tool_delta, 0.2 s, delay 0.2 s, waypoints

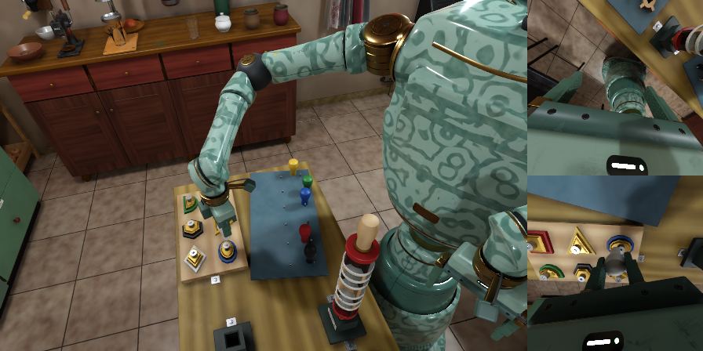R -145 689 506, 1 100 0, 48 0 -88, 32. L 325 590 242, -3 100 -2, -63 0 78, 110. Base. Camera 810, -4 70 71, 100 6 0

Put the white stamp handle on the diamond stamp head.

R411486499500500451468 L500500501500500500500 B500500501
